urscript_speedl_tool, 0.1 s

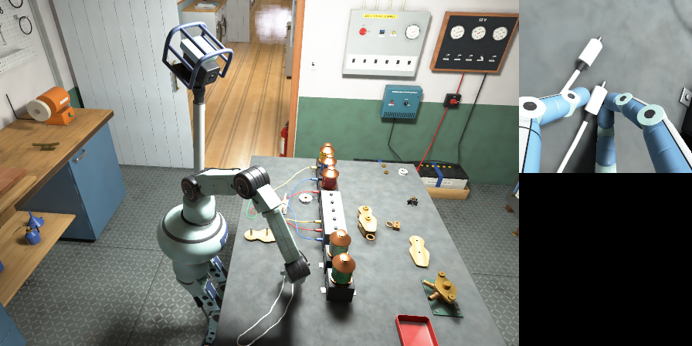R 166 1180 966, 9 81 58, 100 -6 -8, 11, tips 0 -27 147, 8 3 149, -5 3 147. Base. Camera 1196, 1 57 82, 100 -1 0

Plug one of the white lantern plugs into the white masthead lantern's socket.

speedl(in_tool([-0.009, -0.010, 0.019, 0.00, 0.00, 0.00]), a=5)
rq_move(255)
set_thumb([0.000, 0.023, 0.002])
set_index([0.000, 0.000, 0.000])
set_middle([0.000, 0.000, 0.000])
set_base([0.000, 0.000, 0.00])
